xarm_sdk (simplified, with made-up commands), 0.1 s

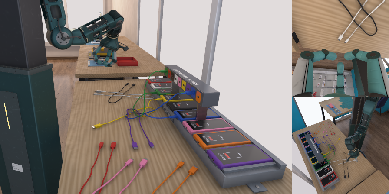R 323 -107 144, -23 26 -94, -96 -23 17, 23, tips 0 -20 136, 17 10 136, -17 10 136. Base. Camera -693 -624 412, 90 25 -36, 28 -96 4
arm.set_servo_cartesian([323.0, -107.0, 143.8, 169.6, 17.3, -79.7])
arm.set_gripper_position(131)
arm.move_thumb(0.0, -19.6, 136.4)
arm.move_index(17.4, 10.1, 136.5)
arm.move_middle(-16.7, 9.7, 136.4)
base.move(0.0, 0.0, 0.0)

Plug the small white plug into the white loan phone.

arm.set_servo_cartesian([323.1, -106.0, 130.7, 169.6, 17.3, -79.6])
arm.set_gripper_position(129)
arm.move_thumb(0.0, -19.4, 136.3)
arm.move_index(17.2, 10.3, 136.5)
arm.move_middle(-16.8, 9.2, 136.0)
